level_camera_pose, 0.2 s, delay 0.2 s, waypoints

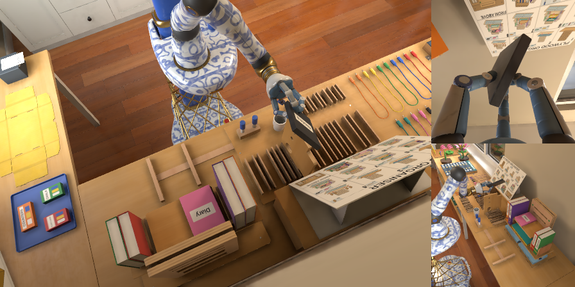R 177 769 457, 36 -13 -93, 68 -64 35, 9, tips 0 -20 146, 6 6 142, -7 6 143. Base. Camera 1129, -8 90 42, 100 9 0
R544692364536487407568436535009t500500500i500500500m500500500 B500500500

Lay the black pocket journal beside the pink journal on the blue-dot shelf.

R535686356536477410557428541000t500526485i498483494m503482493
